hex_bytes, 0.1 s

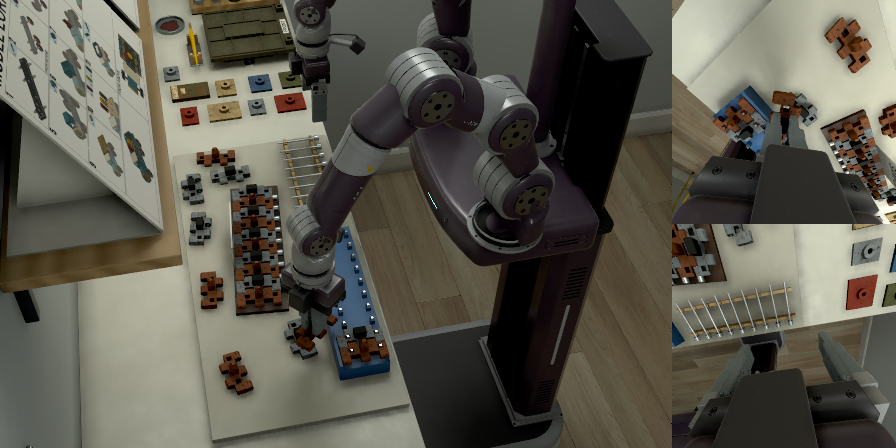R -48 1184 1485, 0 100 0, -22 0 98, 94. L -40 1230 953, -1 100 0, -82 -1 57, 12. Base. Camera 1331, 0 72 69, 100 0 0

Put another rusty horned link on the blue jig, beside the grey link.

80080080080080080000071B7D57FC814808A25FFF800800800
